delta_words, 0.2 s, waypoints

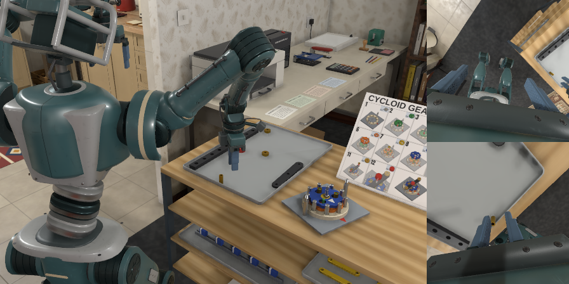R 55 691 1139, 0 100 -1, 21 -1 -98, 28. L -343 409 1309, 0 100 0, 98 0 -19, 110. Base. Camera 780, -1 47 88, 100 1 0

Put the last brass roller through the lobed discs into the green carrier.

R left 41 down 14 away 16 tipaway 1 ccw 3 L up 1 B500500500
